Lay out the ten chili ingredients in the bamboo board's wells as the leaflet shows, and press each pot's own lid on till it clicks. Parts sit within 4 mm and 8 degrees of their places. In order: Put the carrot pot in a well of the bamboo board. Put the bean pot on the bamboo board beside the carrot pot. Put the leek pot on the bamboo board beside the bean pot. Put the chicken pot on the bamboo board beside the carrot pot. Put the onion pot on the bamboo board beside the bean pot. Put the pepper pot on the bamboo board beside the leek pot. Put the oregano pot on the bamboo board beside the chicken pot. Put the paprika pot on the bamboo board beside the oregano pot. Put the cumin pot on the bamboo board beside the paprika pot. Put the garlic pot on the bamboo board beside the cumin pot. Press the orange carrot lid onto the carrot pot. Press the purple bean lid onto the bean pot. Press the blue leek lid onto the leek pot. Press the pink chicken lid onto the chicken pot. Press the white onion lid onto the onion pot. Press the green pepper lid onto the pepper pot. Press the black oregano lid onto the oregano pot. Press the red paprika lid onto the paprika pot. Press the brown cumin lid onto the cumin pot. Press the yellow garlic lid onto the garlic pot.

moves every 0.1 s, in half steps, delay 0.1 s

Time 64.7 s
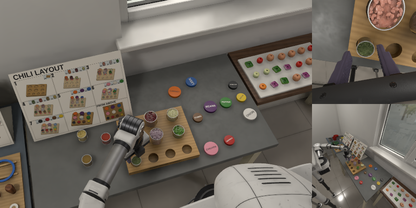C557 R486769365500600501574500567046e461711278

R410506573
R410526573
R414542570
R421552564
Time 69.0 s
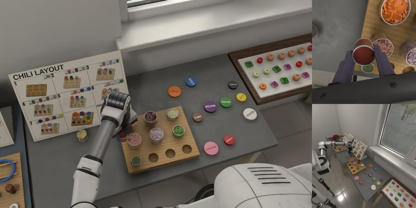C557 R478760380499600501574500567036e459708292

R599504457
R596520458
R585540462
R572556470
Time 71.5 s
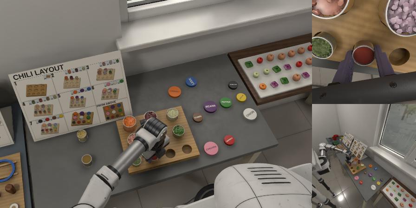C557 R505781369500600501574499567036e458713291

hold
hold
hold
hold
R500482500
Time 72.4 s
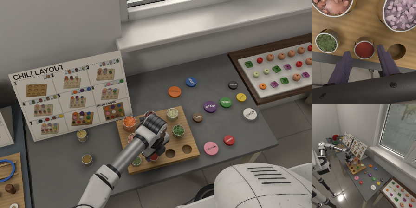C557 R504774368500600501574499567046e459710290

R402468495
R385484495
R383494494
R383502494
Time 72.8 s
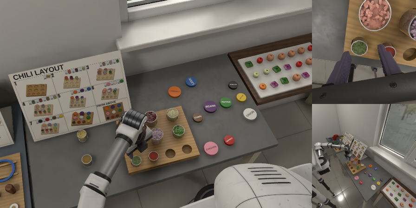C557 R486766368500600501574499567049e461709280

R383508494
R384516497
R384522497
R389532494
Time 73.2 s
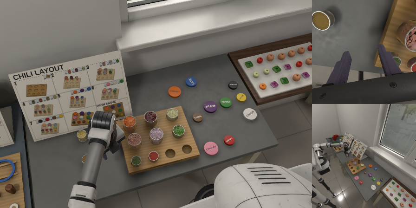C557 R462767366500600501574499567049e461713275

R398540496
R427544497
R459540500
R485524500
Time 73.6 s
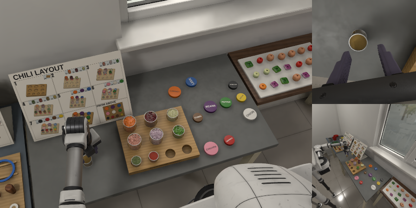C557 R442775365501600501574499567049e460718276

R496510500
hold
hold
R502510501
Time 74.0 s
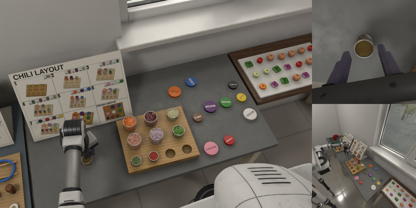C557 R440778365500600501574500567049e460720276

R499520502
R499526502
R500526500
R502520501
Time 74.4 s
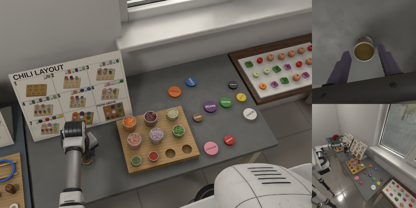C557 R440781365500600501574500567049e460721276

R500512500
hold
hold
R500500500500500500480
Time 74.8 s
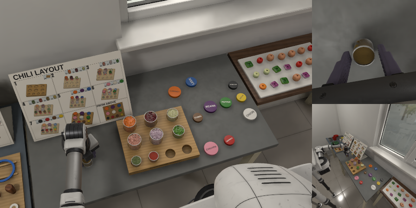C557 R440784365500600501574500567049e460723277

hold
hold
hold
hold
hold
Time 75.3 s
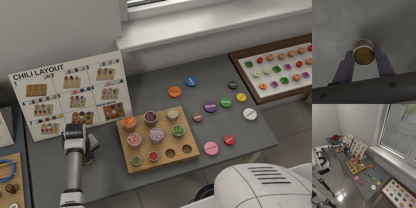C557 R440784365500600501574500567036e460723277

hold
R500500500500500500490
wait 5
R506486501
R519470502
R544454504
R569446506
R586444508
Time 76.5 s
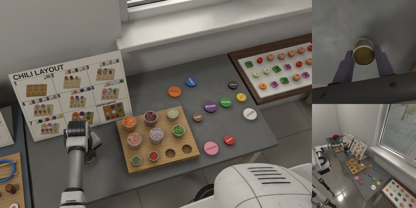C557 R444779366500600501574500567036e460720276

R594448509
R598456509
R600460510
R602466511
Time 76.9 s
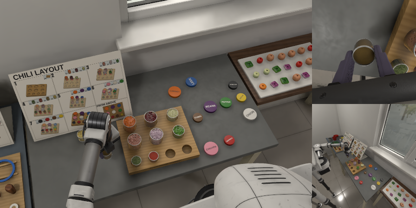C557 R463768368499600501574500567036e461713277

R604470511
R605474510
R605478510e502466542
R606484510
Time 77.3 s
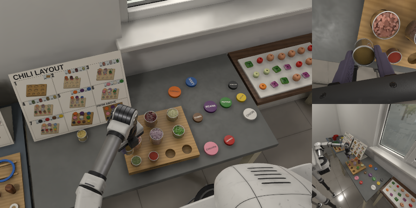C557 R484762370499600501574500567036e461708282

R607490513
R606502510
R604516511
R592538509
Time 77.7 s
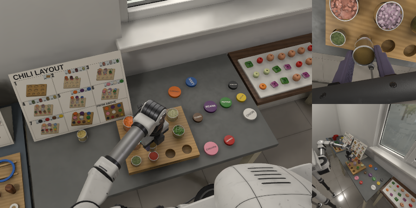C557 R506760372499600501574500567036e461701293

R575556508
R546556504
R521544502
R504524500
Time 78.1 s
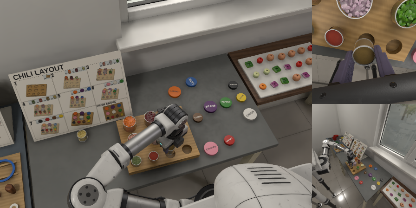C557 R521769373500600501574500567036e461702307

hold
hold
hold
hold
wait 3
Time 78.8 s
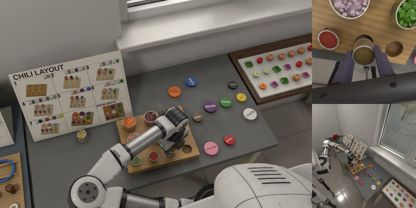C557 R522773373500600501574499567036e460703308

R499512502
R501524503
R502532501
R500532500
R501526498
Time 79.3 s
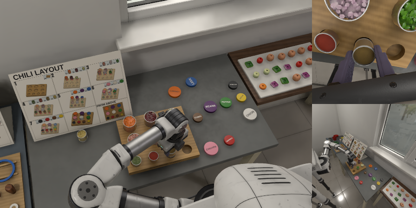C557 R522777374500600501574499567036e460705309

R500518500
R500510500
hold
hold
